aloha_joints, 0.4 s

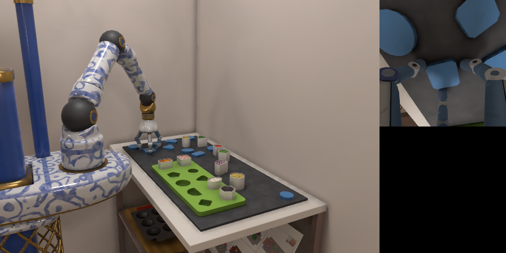R joints -50 42 -9 104 11 36 78, 405 312 23, 0 0 -100, 71 -70 0, 69, tips 0 -42 146, 37 21 146, -37 21 146. Torso joints 581. Base. Camera -84 -1091 542, 43 86 -27, 89 -45 0
[-0.864, 0.732, -0.165, 1.807, 0.186, 0.620, 1.369, 0.49, 0.000, -0.042, 0.146, 0.037, 0.021, 0.146, -0.037, 0.021, 0.146, 0.581, 0.000, 0.000, 0.000]

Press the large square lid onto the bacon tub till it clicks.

[-0.862, 0.732, -0.166, 1.805, 0.185, 0.624, 1.367, 0.43, 0.000, -0.038, 0.146, 0.033, 0.018, 0.147, -0.032, 0.018, 0.147, 0.581, 0.000, 0.000, 0.000]
